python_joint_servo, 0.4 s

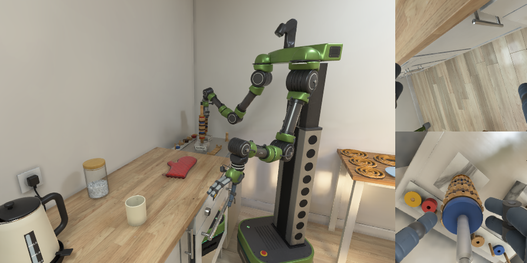R joints 53 27 102 -18 -94 -157, 394 -682 1103, 1 1 -100, -14 99 1, 53, tips 0 -36 145, 12 34 147, -12 35 147. L joints 26 14 99 0 -110 0, 583 463 982, 61 29 -74, -66 -32 -68, 126, tips 0 75 145, 12 -74 147, -12 -74 147. Torso joints 713. Base. Camera 826 1223 1513, -18 -94 -28, -98 19 -1
right.servo_j([0.919, 0.476, 1.787, -0.312, -1.632, -2.745])
right.gripper.move(0.053)
right.move_thumb(0.000, -0.036, 0.145)
right.move_index(0.012, 0.034, 0.147)
right.move_middle(-0.012, 0.035, 0.147)
left.servo_j([0.454, 0.241, 1.721, 0.004, -1.916, -0.002])
left.gripper.move(0.126)
left.move_thumb(0.000, 0.075, 0.145)
left.move_index(0.012, -0.074, 0.147)
left.move_middle(-0.012, -0.074, 0.147)
torso.move(0.713)
base.move(0.000, 0.000, 0.000)

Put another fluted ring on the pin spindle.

right.servo_j([0.835, 0.528, 1.754, -0.319, -1.650, -2.659])
right.gripper.move(0.061)
right.move_thumb(0.000, -0.039, 0.145)
right.move_index(0.012, 0.038, 0.147)
right.move_middle(-0.012, 0.039, 0.147)
left.servo_j([0.453, 0.243, 1.717, 0.003, -1.914, -0.002])
